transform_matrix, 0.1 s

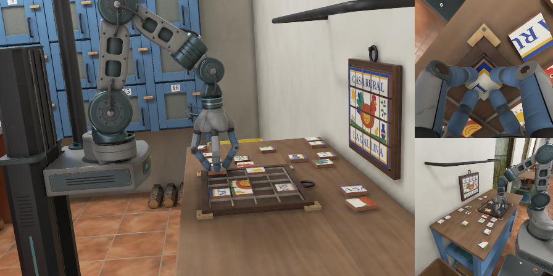R 385 -112 869, 0 0 -100, 100 -1 0, 30, tips 0 -24 157, 25 0 157, 0 24 157, -24 0 157. Base. Camera 354 -1337 1224, 1 97 -22, 100 -3 -8
matrix: 0.006 1.000 -0.003 0.385 1.000 -0.006 0.000 -0.112 0.000 -0.003 -1.000 0.869; gripper: 0.030; thumb: 0.000 -0.024 0.157; index: 0.025 0.000 0.157; middle: 0.000 0.024 0.157; ring: -0.024 0.000 0.157
base: 0.000 0.000 0.000

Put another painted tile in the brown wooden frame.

matrix: 0.006 1.000 -0.002 0.385 1.000 -0.006 0.000 -0.112 0.000 -0.002 -1.000 0.864; gripper: 0.015; thumb: 0.000 -0.013 0.151; index: 0.005 0.000 0.148; middle: 0.000 0.005 0.148; ring: -0.005 0.000 0.148
